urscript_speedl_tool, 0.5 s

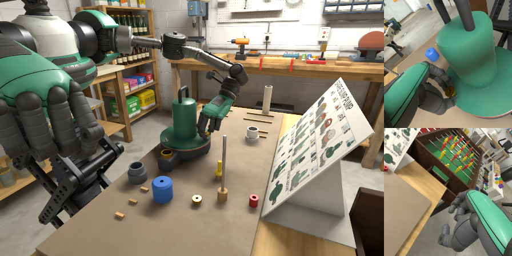R -146 130 202, 0 100 1, 94 0 -35, 14, tips 18 26 107, 17 68 108, 7 43 74, -10 41 66, -22 39 60. L 40 342 667, -16 99 4, 65 8 76, 16, tips 15 -31 124, 24 -63 125, 6 -61 125, -10 -40 62, -21 -40 56. Base. Camera 1254, -1 43 90, 100 3 0

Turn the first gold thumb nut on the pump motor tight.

speedl(in_tool([0.000, 0.000, 0.000, 0.00, 0.00, 0.00]), a=5) # right
rq_move(217) # right
set_thumb([0.000, 0.000, 0.000]) # right
set_index([0.000, 0.000, 0.000]) # right
set_middle([0.000, 0.000, 0.000]) # right
set_ring([0.000, 0.000, 0.000]) # right
set_little([0.000, 0.000, 0.000]) # right
speedl(in_tool([-0.001, 0.000, 0.001, 0.05, -0.03, -0.30]), a=5) # left
rq_move(195) # left
set_thumb([-0.004, 0.044, 0.015]) # left
set_index([0.004, -0.030, 0.008]) # left
set_middle([0.000, -0.024, 0.008]) # left
set_ring([0.000, 0.000, 0.005]) # left
set_little([-0.001, 0.002, 0.003]) # left
set_base([0.000, 0.000, 0.002])
